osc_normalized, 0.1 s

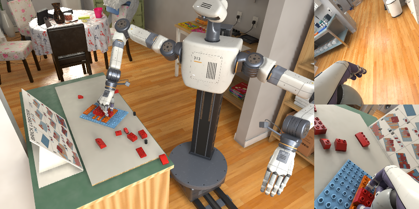R 385 -465 40, 1 0 -100, 100 2 1, 14, tips 15 27 124, 15 67 125, 7 45 63, -10 43 56, -22 42 51. L 564 395 127, 0 0 -100, -98 17 0, 96, tips 15 12 123, 21 -106 124, 4 -106 125, -13 -107 122, -28 -104 102. Base. Camera 1258 263 888, -73 -35 -58, -43 90 -1

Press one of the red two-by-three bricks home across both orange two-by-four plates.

[0.000, -0.005, -0.019, 0.000, 0.000, 0.000, 1.00, 0.000, 0.000, 0.000, 0.000, 0.000, 0.000, 0.000, 0.000, 0.000, 0.000, 0.000, 0.000, 0.000, 0.000, 0.000, 0.000, 0.000, 0.000, 0.000, 0.000, 0.000, -1.00, 0.000, 0.000, 0.000, 0.000, 0.000, 0.000, 0.000, 0.000, 0.000, 0.000, 0.000, 0.000, 0.000, 0.000, 0.000, 0.000, 0.000, 0.000]
